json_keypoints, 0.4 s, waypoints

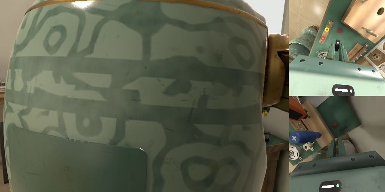R 582 -227 145, 30 13 -94, 39 -92 0, 9. L 539 153 119, 0 1 -100, 87 -50 0, 14. Base. Camera -308 -167 389, 89 38 -24, 39 -92 -1
{"right": {"points": [545.6, -242.5, 258.0, 576.1, -213.4, 144.7, 587.6, -240.6, 144.7]}, "left": {"points": [538.9, 152.3, 239.1, 553.9, 145.1, 119.1, 524.7, 161.8, 119.1]}, "base": [0.0, 0.0, 0.000]}

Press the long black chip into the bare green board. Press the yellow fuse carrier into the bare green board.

{"right": {"points": [457.8, -170.3, 287.2, 482.9, -138.8, 173.7, 494.9, -154.8, 173.7]}, "left": {"points": [539.1, 152.5, 239.0, 548.3, 148.7, 119.0, 530.7, 158.7, 119.0]}}
